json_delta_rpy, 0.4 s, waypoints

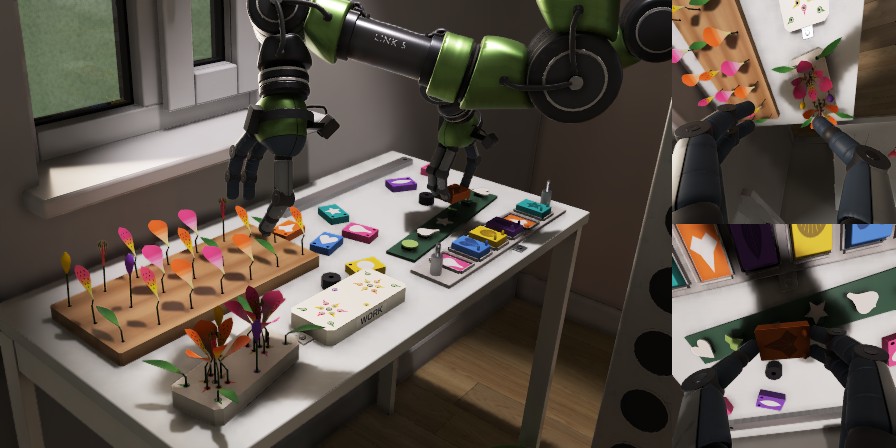R 368 -143 67, 0 1 -100, 10 100 1, 52, tips 0 -35 145, 12 34 146, -12 34 146. L 317 422 221, 24 14 -96, -92 35 -18, 64, tips 0 41 146, 12 -40 147, -12 -40 147. Base. Camera -318 1021 608, 58 -69 -43, -76 -65 4

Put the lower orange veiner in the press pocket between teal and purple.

{"right": {"position": {"x": -62.8, "y": -37.9, "z": -0.2}, "rotation": {"roll": -0.6, "pitch": 0.2, "yaw": 53.9}, "grip": 0.30, "thumb": {"thumb_x": 0.0, "thumb_y": 7.0, "thumb_z": -1.2}, "index": {"index_x": 0.0, "index_y": -5.8, "index_z": -0.9}, "middle": {"middle_x": 0.0, "middle_y": -5.8, "middle_z": -0.9}}, "left": {"position": {"x": -0.1, "y": -0.1, "z": 0.1}, "thumb": {"thumb_x": 0.0, "thumb_y": -0.6, "thumb_z": 0.0}, "index": {"index_x": 0.0, "index_y": 0.4, "index_z": 0.0}, "middle": {"middle_x": 0.0, "middle_y": 0.1, "middle_z": 0.0}}, "base": {"forward": 0.0, "left": 0.1, "turn_left": 0.0}}
